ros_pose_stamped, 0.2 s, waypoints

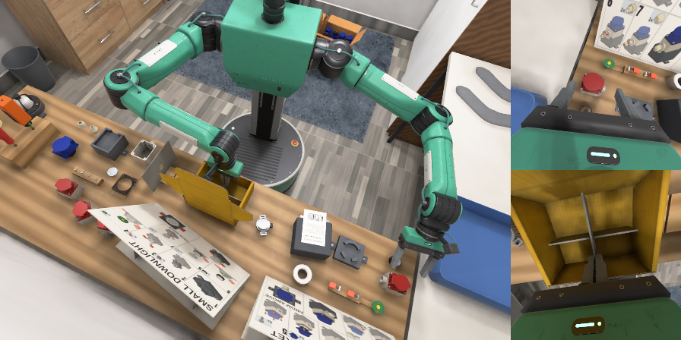R 562 -21 71, 5 -2 -100, -15 -99 1, 2. L 711 599 120, 65 -2 -76, -3 -100 0, 77. Base. Camera 965 154 964, -47 -8 -88, -26 97 5
right_pose: {position: {x: 0.5617, y: -0.0211, z: 0.0708}, orientation: {x: 0.997, y: -0.077, z: 0.023, w: 0.008}}
right_gripper: {position: 0.0020}
left_pose: {position: {x: 0.7105, y: 0.5992, z: 0.1195}, orientation: {x: 0.938, y: -0.014, z: 0.346, w: 0.005}}
left_gripper: {position: 0.0770}
base: {forward: 0.0000, left: 0.0000, turn_left: 0.000}

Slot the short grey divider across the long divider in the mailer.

right_pose: {position: {x: 0.5623, y: -0.0215, z: 0.0629}, orientation: {x: 0.996, y: -0.081, z: 0.026, w: 0.011}}
right_gripper: {position: 0.0000}
left_pose: {position: {x: 0.7102, y: 0.5992, z: 0.1194}, orientation: {x: 0.937, y: -0.020, z: 0.349, w: 0.007}}
base: {forward: -0.0002, left: -0.0003, turn_left: 0.000}
